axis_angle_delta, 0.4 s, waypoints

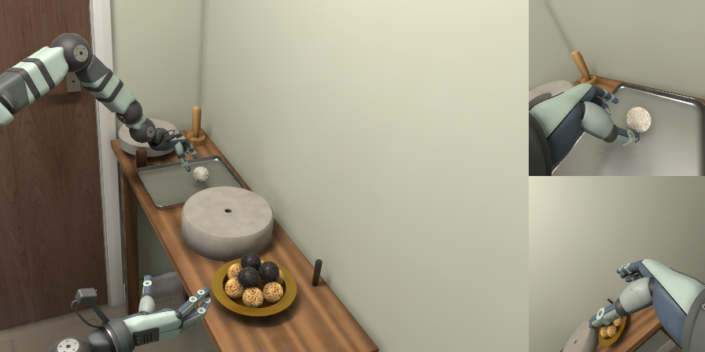R 515 -216 291, 32 95 5, 95 -31 -3, 81, tips 13 -10 103, 18 89 104, 3 90 105, -11 90 102. L 546 568 66, 57 -15 -81, -26 -97 -1, 42, tips 12 -2 105, 13 -76 106, 5 -37 62, -8 -34 55. Base. Camera 520 -959 974, 14 84 -52, 99 -10 9

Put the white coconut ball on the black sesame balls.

left position: 0.8 -0.4 -0.8; gripper: 4.0; thumb: 0.0 -0.2 0.0; index: 0.0 0.2 0.0; middle: 0.0 0.0 0.0; ring: 0.0 0.0 0.0
base: 0.0 0.0 0.0
